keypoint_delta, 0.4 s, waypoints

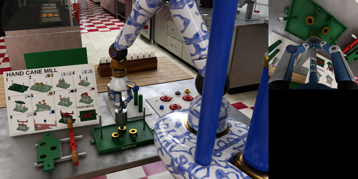R -64 541 926, 1 100 0, -95 1 -32, 9, tips 0 -12 146, 11 7 146, -12 7 146. Base. Camera 689, -1 44 90, 100 1 0

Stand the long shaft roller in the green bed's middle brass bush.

R503499498503500506494500501t500522487i473485480m527484479 B499500500
